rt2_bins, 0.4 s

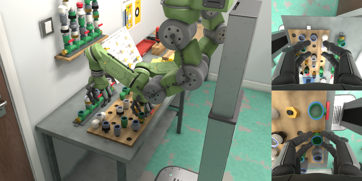R 290 37 57, 0 0 -100, -100 0 0, 21, tips 18 -18 147, 18 19 147, -18 20 146, -18 -20 146. L 437 199 186, 0 0 -100, 100 0 0, 33, tips 19 24 147, 18 -24 146, -18 -24 146, -18 24 146. Base. Camera -179 1073 904, 37 -76 -53, -90 -44 0

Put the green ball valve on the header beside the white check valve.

0 128 128 125 128 128 128 243 128 134 127 128 121 126 128 122 127 128 135 127 128 128 128 128 128 128 189 128 128 128 128 128 128 128 128 128 128 128 128 128 128 128
